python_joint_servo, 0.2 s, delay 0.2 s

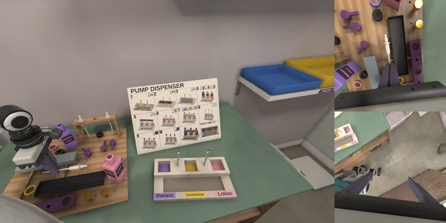R joints 17 116 10 112 -55 104 -155, 297 -412 387, 0 0 -100, 0 -100 0, 128. L joints 106 116 -118 115 76 -82 -49, 225 548 67, -2 3 -100, -77 -64 0, 3. Torso joints 397. Base. Head 26 38. Camera 148 38 579, 71 34 -62, 44 -90 0
right.servo_j([0.293, 2.029, 0.173, 1.953, -0.962, 1.817, -2.711])
right.gripper.move(0.128)
left.servo_j([1.858, 2.033, -2.066, 2.004, 1.323, -1.436, -0.858])
left.gripper.move(0.003)
torso.move(0.397)
base.move(0.000, 0.000, 0.000)
head.move(0.453, 0.663)

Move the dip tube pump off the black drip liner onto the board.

right.servo_j([0.295, 2.027, 0.172, 1.954, -0.963, 1.817, -2.710])
left.servo_j([1.856, 1.881, -2.212, 1.918, 1.349, -1.258, -0.760])
left.gripper.move(0.000)
